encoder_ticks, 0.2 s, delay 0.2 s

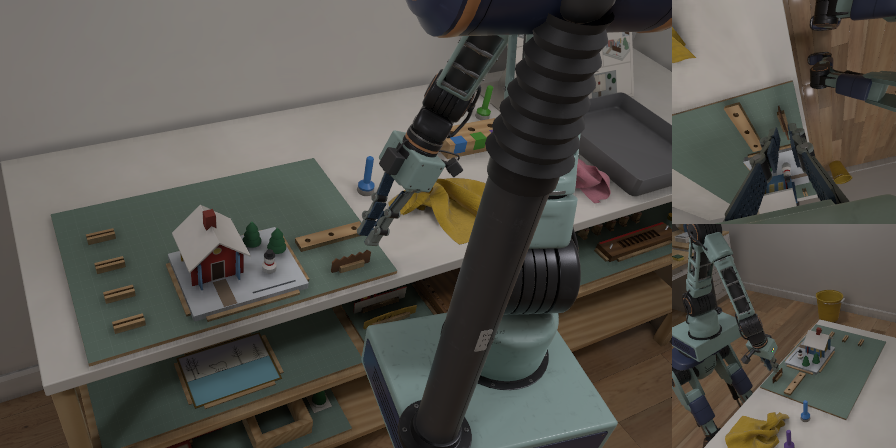R joints 9 21 2 130 33 40 -134, 369 60 93, -6 37 -92, -99 -17 0, 18. Torso joints 342. Base. Camera -451 427 884, 71 -26 -66, -27 -96 8
2155,2285,2076,3530,2420,2508,521,18,342,0,0,2048

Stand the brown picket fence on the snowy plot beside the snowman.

2157,2290,2076,3529,2421,2505,517,18,342,0,0,2048
